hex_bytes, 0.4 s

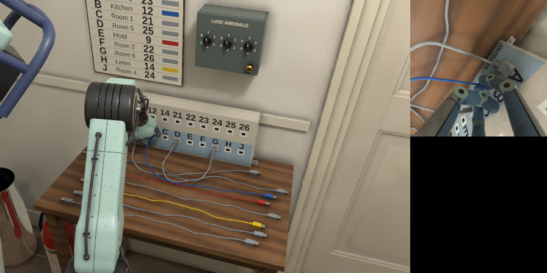R -161 781 1085, 13 88 45, 22 -47 86, 17, tips 0 25 107, 11 3 146, -12 6 147. Base. Camera 843, 3 57 82, 100 -6 0

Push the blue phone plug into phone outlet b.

80D7BF7D3800800800E8A80080281979C7897DB8547147D8800800800
